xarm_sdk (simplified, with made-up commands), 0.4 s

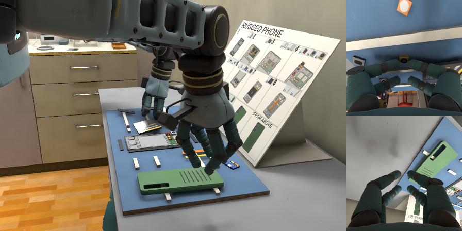R 448 -291 116, 17 10 -98, -50 87 0, 12, tips 18 -14 131, 19 14 131, -19 14 131, -19 -14 131. L 422 165 13, -26 3 -97, -13 -99 0, 13, tips 19 15 109, 19 -15 109, -19 -15 109, -19 15 109. Base. Camera 264 -749 384, 23 90 -36, 97 -24 2
right.set_servo_cartesian([447.9, -290.7, 115.5, 180.0, 11.3, -150.0])
right.set_gripper_position(90)
right.move_thumb(18.5, -13.9, 131.3)
right.move_index(18.6, 14.1, 131.1)
right.move_middle(-18.6, 14.0, 130.9)
right.move_ring(-18.6, -14.1, 131.1)
left.set_servo_cartesian([421.7, 165.0, 12.9, 179.9, 15.0, -7.5])
left.set_gripper_position(102)
left.move_thumb(18.6, 14.6, 108.8)
left.move_index(18.6, -15.1, 108.8)
left.move_middle(-18.6, -15.0, 109.0)
left.move_ring(-18.6, 15.2, 108.8)
base.move(0.0, 0.0, 0.0)

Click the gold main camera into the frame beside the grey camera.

right.set_servo_cartesian([447.9, -290.5, 115.6, 180.0, 11.3, -150.0])
right.set_gripper_position(87)
right.move_thumb(18.4, -13.2, 131.7)
right.move_index(18.6, 13.4, 131.0)
right.move_middle(-18.6, 13.9, 131.0)
right.move_ring(-18.6, -14.0, 131.2)
left.set_servo_cartesian([421.6, 164.9, 12.9, 179.9, 15.0, -7.5])
left.set_gripper_position(0)
left.move_thumb(18.6, 8.9, 108.9)
left.move_index(18.6, -9.3, 109.5)
left.move_middle(-18.6, -6.5, 109.0)
left.move_ring(-18.6, 6.6, 108.9)
base.move(-0.1, 0.1, 0.0)
